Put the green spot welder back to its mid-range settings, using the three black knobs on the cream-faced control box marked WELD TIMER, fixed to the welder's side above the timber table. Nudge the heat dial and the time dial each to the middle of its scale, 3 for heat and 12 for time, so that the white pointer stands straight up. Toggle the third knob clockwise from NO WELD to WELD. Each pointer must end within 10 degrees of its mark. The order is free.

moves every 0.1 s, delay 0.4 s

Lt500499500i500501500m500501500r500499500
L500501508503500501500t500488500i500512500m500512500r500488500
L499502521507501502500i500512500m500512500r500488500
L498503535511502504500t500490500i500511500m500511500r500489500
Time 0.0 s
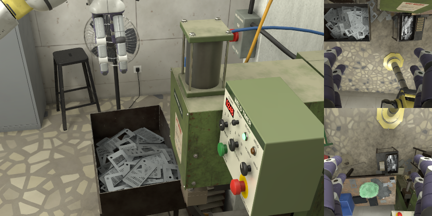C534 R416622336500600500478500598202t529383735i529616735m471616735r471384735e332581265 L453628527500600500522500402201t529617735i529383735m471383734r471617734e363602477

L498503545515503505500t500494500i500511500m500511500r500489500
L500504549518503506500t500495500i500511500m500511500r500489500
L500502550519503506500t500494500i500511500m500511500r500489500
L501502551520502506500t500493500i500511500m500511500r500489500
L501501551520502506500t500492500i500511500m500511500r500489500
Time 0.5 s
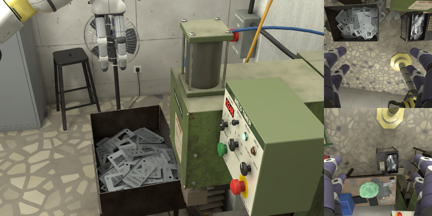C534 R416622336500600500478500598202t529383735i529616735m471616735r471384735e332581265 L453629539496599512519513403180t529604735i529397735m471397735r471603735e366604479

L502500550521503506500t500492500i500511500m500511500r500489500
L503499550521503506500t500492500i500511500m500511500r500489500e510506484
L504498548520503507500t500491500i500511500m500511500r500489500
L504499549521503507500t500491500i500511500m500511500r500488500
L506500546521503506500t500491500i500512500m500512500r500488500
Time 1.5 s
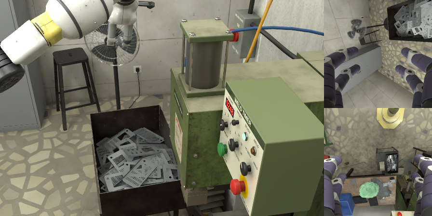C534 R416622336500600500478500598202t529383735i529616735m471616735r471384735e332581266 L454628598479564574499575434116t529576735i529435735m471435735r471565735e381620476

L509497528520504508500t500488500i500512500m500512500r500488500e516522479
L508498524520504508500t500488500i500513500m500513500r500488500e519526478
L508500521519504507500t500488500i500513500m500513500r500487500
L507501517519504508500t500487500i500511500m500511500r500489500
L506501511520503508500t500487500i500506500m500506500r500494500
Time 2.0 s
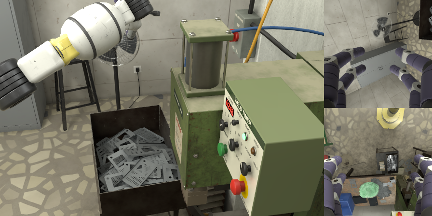C534 R416622336500600500478500598202t529383735i529616735m471616735r471384735e332581266 L457625618476532592484592464080t529558735i529453735m471453735r471547735e389631471

L505501505519503508500t500487500i500503500m500503500r500497500
L506501498519504508500t500497498i500506498m500506498r500494498
L505501491519504508500t500492497i500515495m500515495r500485495
L505503484519503508500t500496499i500505499m500505499r500495499
L506505479519503508500t500490499i500507498m500507498r500493498
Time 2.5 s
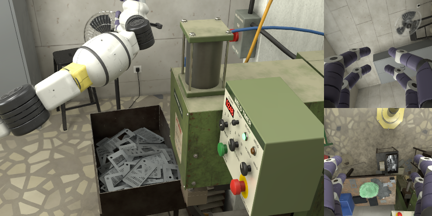C534 R416622336500600500478500598202t529383735i529616735m471616735r471384735e332581265 L460623627478500598471596494047t529539735i529467735m471467735r471533735e397645463

L506507474519503508500t500501502i500491503m500491503r500509503
L505508469519502509500
L505508465518502509500
L505509461518503509500
L503508458517503509500
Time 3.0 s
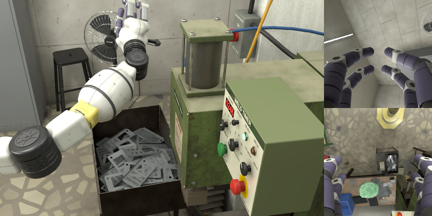C534 R416622336500600500478500598202t529383735i529616735m471616735r471384735e332581266 L464623619490462592457585530027t529528733i529476732m471476732r471524732e406680446

L502508455518503509500i500499500m500499500r500501500e490575490
L501505454518503509500e487570494
L501505452517503509500e483572498
L500505452516503509500
L500505451516503510500
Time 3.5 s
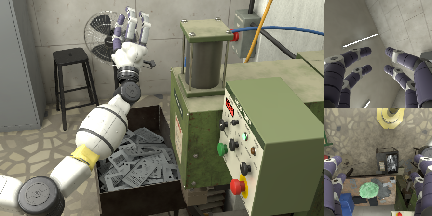C534 R416622336500600500478500598202t529383735i529616735m471616735r471384735e332581265 L466625599504439579448566553038t529532735i529468735m471468735r471532735e406711438

L500505451516503510500
L501505452515503510500
L502506452515503512500
L502504455514503512500
L502504457513503511500
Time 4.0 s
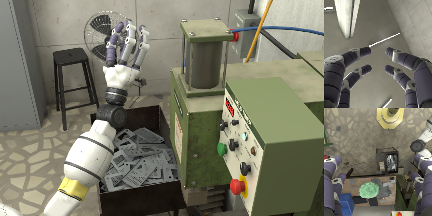C534 R416622336500600500478500598202t529383735i529616735m471616735r471384735e332581266 L468627572522423560442539571039t529533735i529468735m471468735r471532735e396748435

L503503458513503511500
L504503457513503511500e457540586
L504503458512504511500e461526583
L506503453513504513500e465516581
L507504448514504515500e469506580
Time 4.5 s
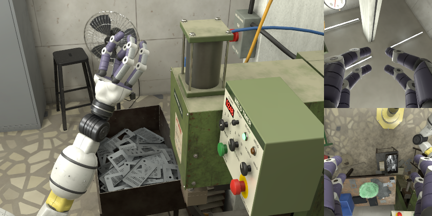C534 R416622336500600500478500598202t529383735i529616735m471616735r471384735e332581265 L470629547542420543440510579039t529533735i529468735m471468735r471532735e378782454

L508504446514503516500
L508503445514503516500
L509503447513503516500
L510503446513503517500e493461575
L510503447513503517500e502455563
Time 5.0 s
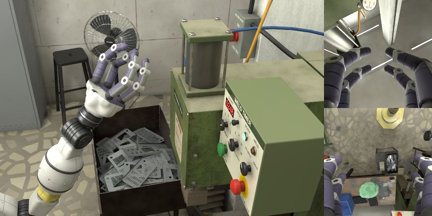C534 R416622336500600500478500598202t529383735i529616735m471616735r471384735e332581265 L474632517565427524444477580039t529533735i529468735m471468735r471532735e358794498

L511503446513503517500e509450554
L512503447513503517500e516447542
L513503449513503518500e521446530
L513503448513503518500e527446519
L514502447513503517500e531447508
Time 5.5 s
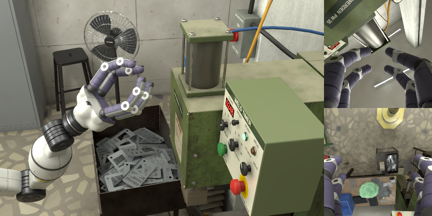C534 R416622336500600500478500598202t529383735i529616735m471616735r471384735e332581266 L480634487583446509457446572039t529533735i529468735m471468735r471532735e360776526

L516503448512503517500e534449497
L516502452511503516500e533452489
L514501460510502514500e529459486
L511500469507502511500
L507500480504502507500
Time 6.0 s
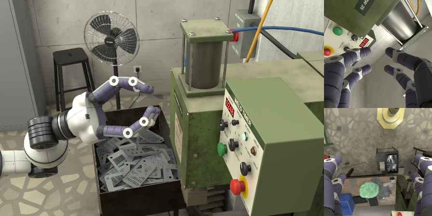C534 R416622336500600500478500598202t529383735i529616735m471616735r471384735e332581266 L488638461595469500475423559039t529533735i529468735m471468735r471532735e372756531

L502499492502502503500
hold
hold
L508503500505501501500
L519506500510501502500
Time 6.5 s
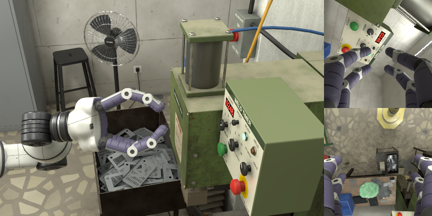C534 R416622336500600500478500598202t529383735i529616735m471616735r471384735e332581266 L494640444599488496491413549039t529533735i529468735m471468735r471532735e386738523

L529509501513501502500
L536512500516502503500
L540513501517502503500e500484508
L540513502517502503500
L538512501517502502500
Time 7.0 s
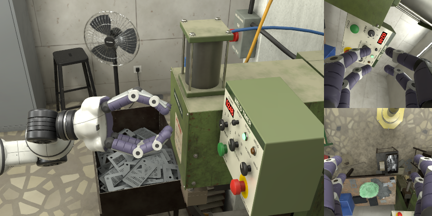C534 R416622336500600500478500598202t529383735i529616735m471616735r471384735e332581265 L500641445599490494494409540039t529533735i529468735m471468735r471532735e386735525

L536510502517502502500
L531509503516501502500
L526507503516501503500
L519505503514501503500
L514502502510502502500
